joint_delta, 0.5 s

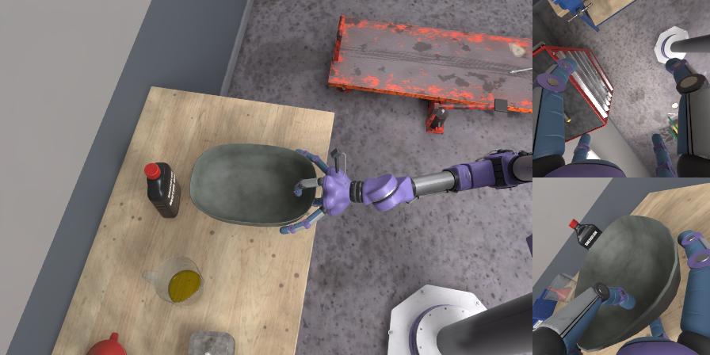R joints -9 24 120 0 -55 -126, 644 -415 990, 91 -28 -32, -30 10 -95, 41, tips 0 20 152, 124 4 171, 1 80 185, -122 3 171. L joints 1 131 71 -98 130 -151, 432 662 1404, 0 0 -100, 0 -100 0, 195, tips 0 110 179, 110 0 179, 0 -110 179, -110 0 179. Camera 707 98 2187, 0 -42 -91, -99 10 -5

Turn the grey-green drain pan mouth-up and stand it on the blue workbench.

R501504500514489498529t500475515i498500501m497506495r502500502 L500500500501500500500
